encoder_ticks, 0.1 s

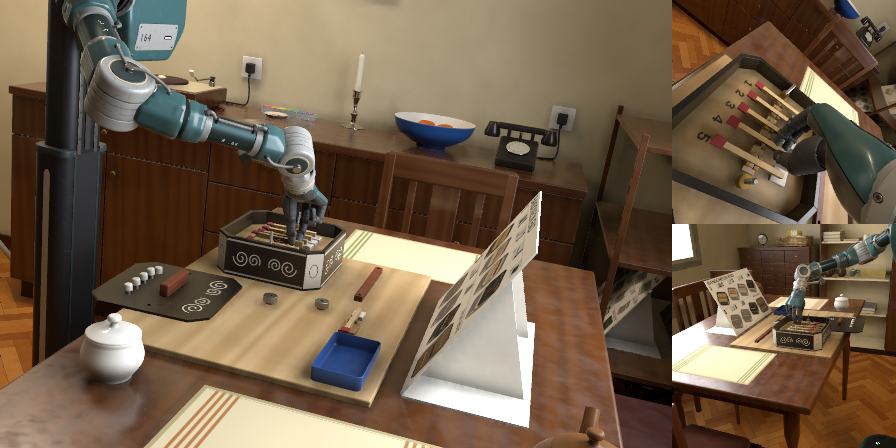R joints 56 34 -78 80 97 -58 -66, 507 -29 849, 1 -1 -100, -15 99 -1, 3, tips 15 39 124, 24 56 125, 6 57 125, -10 40 59, -21 40 54. Torso joints 786. Base. Camera 1134 -1366 1321, -36 89 -28, 90 41 13
2682,2434,1158,2959,3150,1393,1300,3,15,39,124,24,56,125,6,57,125,-10,40,59,-21,40,54,786,0,0,2048

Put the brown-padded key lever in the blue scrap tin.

2694,2443,1163,2980,3149,1381,1320,0,17,56,117,22,46,122,6,48,121,-10,40,58,-21,40,53,786,0,0,2048
